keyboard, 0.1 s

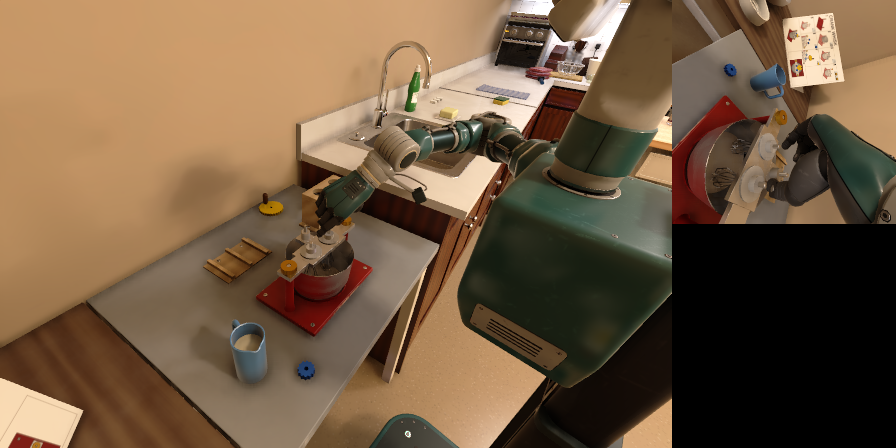R 16 432 594, -36 89 29, -62 0 -78, 29, tips 15 16 124, 15 78 125, 6 43 74, -10 40 66, -22 39 59. Base. Camera 627, 4 58 81, 100 -7 0

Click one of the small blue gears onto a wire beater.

> a1 f5 s22 q1 x1
